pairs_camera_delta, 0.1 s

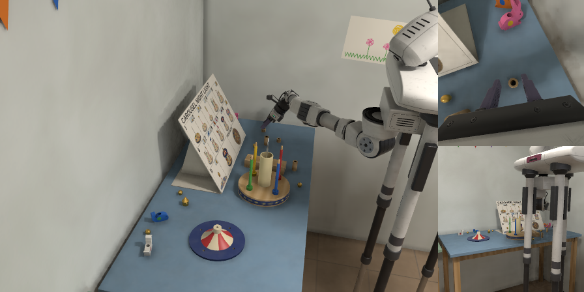R 248 -117 2302, -55 59 59, 36 -47 81, 44. Base. Camera 1912, 3 -86 -51

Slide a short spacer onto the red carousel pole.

position x=-1 y=+14 z=+10 rotation rx=+0.1 ry=+0.0 rz=+0.0
